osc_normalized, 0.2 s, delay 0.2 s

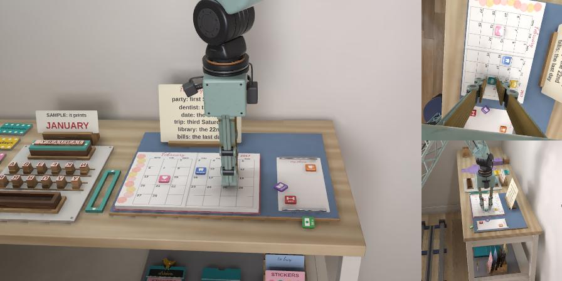R 748 455 51, 0 0 -100, 92 -38 0, 31. Base. Camera -29 703 622, 83 -22 -52, -29 -96 -5

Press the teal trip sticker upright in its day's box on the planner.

[0.000, 0.000, 0.000, 0.000, 0.000, 0.000, 1.00, 0.000, 0.000, 0.000]
